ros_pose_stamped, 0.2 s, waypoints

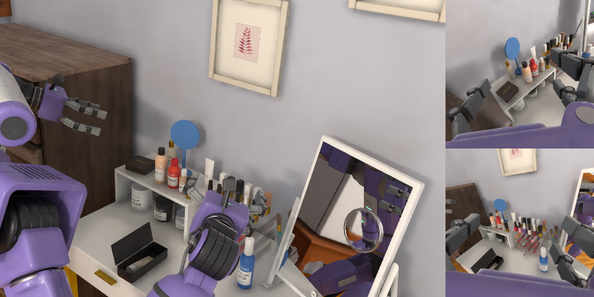R 443 -399 1105, 84 54 -7, 48 -80 -36, 128. L 555 163 1086, 79 -51 -34, -55 -83 -2, 110. Camera -274 -899 1604, 74 53 -42, 61 -79 7
right_pose: {position: {x: 0.4432, y: -0.3989, z: 1.1047}, orientation: {x: -0.728, y: -0.074, z: -0.606, w: 0.311}}
right_gripper: {position: 0.1279}
left_pose: {position: {x: 0.5550, y: 0.1631, z: 1.0857}, orientation: {x: 0.784, y: -0.241, z: 0.550, w: 0.159}}
left_gripper: {position: 0.1100}

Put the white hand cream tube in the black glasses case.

right_pose: {position: {x: 0.4427, y: -0.3991, z: 1.1049}, orientation: {x: -0.728, y: -0.074, z: -0.607, w: 0.312}}
left_pose: {position: {x: 0.5716, y: 0.1432, z: 1.0886}, orientation: {x: 0.799, y: -0.227, z: 0.539, w: 0.142}}
left_gripper: {position: 0.0700}
